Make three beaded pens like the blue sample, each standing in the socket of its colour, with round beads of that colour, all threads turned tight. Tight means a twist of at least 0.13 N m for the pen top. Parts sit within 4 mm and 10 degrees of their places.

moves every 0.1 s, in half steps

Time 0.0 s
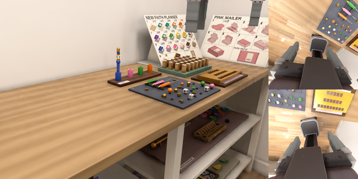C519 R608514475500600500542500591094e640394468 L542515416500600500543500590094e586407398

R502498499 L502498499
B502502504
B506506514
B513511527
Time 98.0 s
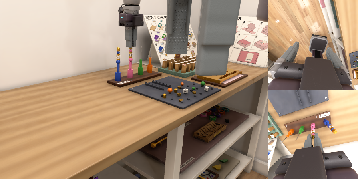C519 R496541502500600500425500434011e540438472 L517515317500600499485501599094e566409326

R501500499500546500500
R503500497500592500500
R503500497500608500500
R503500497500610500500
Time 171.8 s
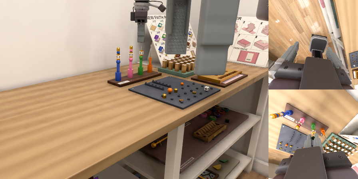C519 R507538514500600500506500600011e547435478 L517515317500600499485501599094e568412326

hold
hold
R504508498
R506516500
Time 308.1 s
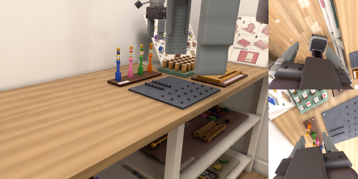C519 R524534520500600501557500418060e559430480 L517515317500600499485501599094e569413327

R535484467497462500500
R537484466500462500500
R537482466500464500500
R537482466499464499500
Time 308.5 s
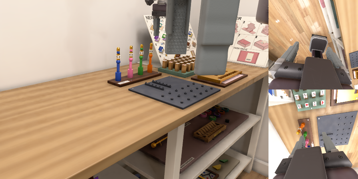C519 R532531513500600500578500437060e563422477 L517515317500600499485501599094e569413327

R535482467499464499500
R535484467499462499500
R535484467499462501500
R532484467499466501500
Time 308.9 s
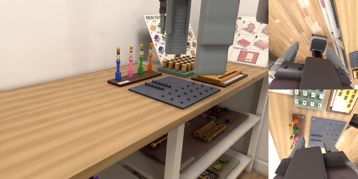C519 R538528507500600500591500458060e567416472 L517515317500600499485501599094e569413327

R530484470499468499500
R524488476499476499500
R516492485500484500500
R510496492
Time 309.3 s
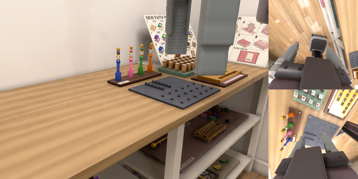C519 R544525502500600500598500480060e570412469 L517515317500600499485501599094e569413327

hold
hold
hold
hold
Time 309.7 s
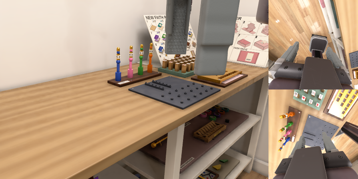C519 R544525501500600500598500480060e571412469 L517515317500600499485501599094e569413327

hold
hold
hold
hold
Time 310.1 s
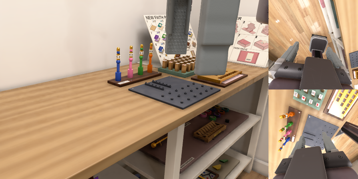C519 R544525501500600500598500480060e571412469 L517515317500600499485501599094e569413327

done
